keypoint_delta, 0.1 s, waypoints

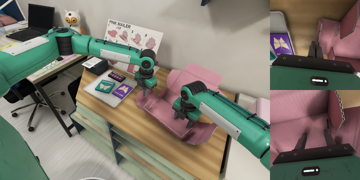R 232 560 364, 6 100 5, 69 0 -73, 55. L 58 527 519, 0 100 0, 70 0 -71, 2. Base. Camera 575, 1 70 72, 100 -1 0

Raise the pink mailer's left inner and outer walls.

R499514500500500502505498495 L507485495498499500504500494 B500500500
